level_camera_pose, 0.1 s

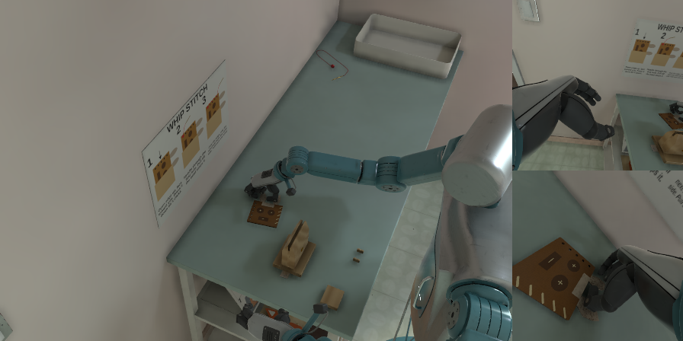R 14 1343 1147, 0 100 0, -96 0 26, 16, tips 17 25 106, 17 68 108, 7 43 75. L 16 1111 614, 2 66 75, 100 6 -7, 58, tips 15 -10 124, 21 -83 125, 4 -83 125. Base. Camera 1339, 0 72 69, 100 0 0
R503836537500600500404500526016t500500500i500500500m500500500 L504778404502566575600506493058t500500500i500500500m500500500 B500500500

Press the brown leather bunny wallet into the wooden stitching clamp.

R504836537500600500404500526011t501503500i500495500 Lt500501500m500501500
